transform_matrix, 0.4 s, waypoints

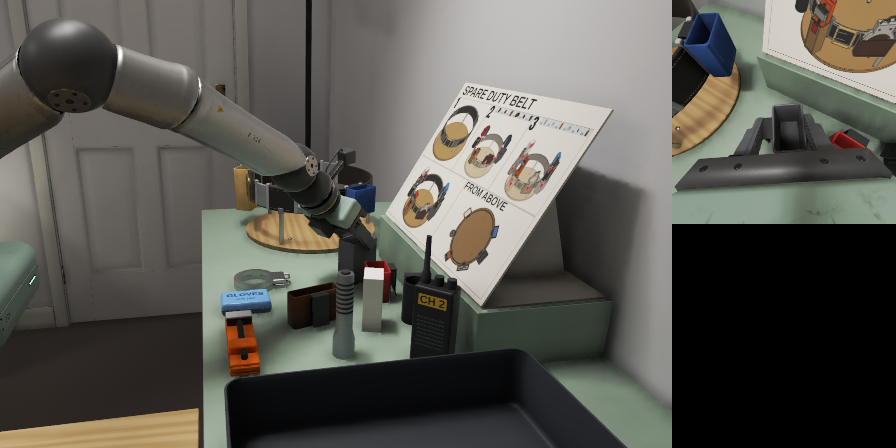R 715 62 78, 59 39 -71, 55 -84 0, 54. Camera 448 -888 434, 22 92 -32, 97 -23 2
matrix: 0.593 0.549 0.589 0.715 0.388 -0.836 0.389 0.062 0.706 -0.002 -0.708 0.078; gripper: 0.054

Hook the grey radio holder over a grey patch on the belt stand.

matrix: 0.598 0.541 0.591 0.715 0.385 -0.841 0.380 0.062 0.703 0.000 -0.711 0.092; gripper: 0.044
